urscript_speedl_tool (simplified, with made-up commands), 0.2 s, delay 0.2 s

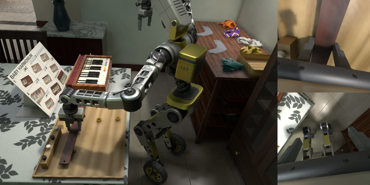R 69 490 1431, 0 100 0, 57 0 82, 110. L -283 785 711, 0 100 0, 100 0 2, 43. Base. Camera 824, 3 60 80, 100 -6 0

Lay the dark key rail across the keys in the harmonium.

right: speedl(in_tool([0.000, 0.000, 0.000, 0.00, 0.00, 0.00]), a=5)
right: rq_move(0)
left: speedl(in_tool([0.014, 0.005, -0.260, 0.00, 0.00, 0.00]), a=5)
left: rq_move(178)
set_base([0.000, 0.000, 0.00])
